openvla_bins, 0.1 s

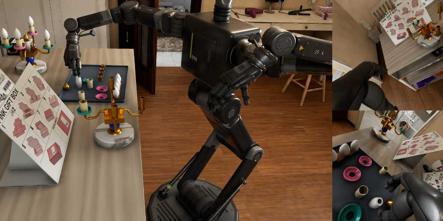R -450 -202 1610, -5 85 53, 16 53 -83, 50, tips 15 14 124, 24 79 125, 6 80 125, -10 40 66, -22 39 60. L 187 -22 948, -6 85 52, 97 -7 23, 96, tips 15 12 123, 21 -106 124, 4 -106 125, -13 -107 122, -28 -104 102. Base. Camera 1652, 5 -85 -52

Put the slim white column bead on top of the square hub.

128 129 128 128 128 128 133 128 128 128 128 128 128 128 128 128 128 128 128 128 128 128 128 128 128 128 128 128 255 128 128 128 128 128 128 128 128 128 128 128 128 128 128 128 128 128 128
